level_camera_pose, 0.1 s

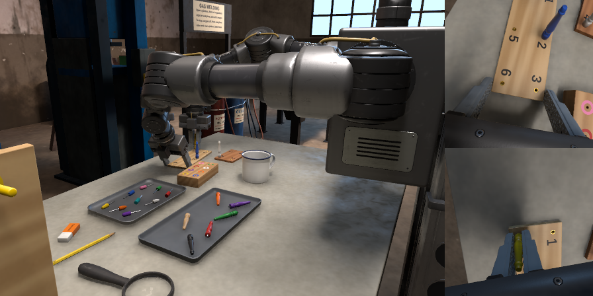R -100 374 1242, 0 100 0, 96 0 -28, 11. L -146 380 1065, 21 85 49, 92 0 -39, 75. Base. Camera 397, 0 29 96, 100 0 0
R475593561500600500596500472011 L463595516521585549592500461075 B500500500

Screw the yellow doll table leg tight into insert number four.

R475594560500600500571500429008 L463595516521585549592499462070
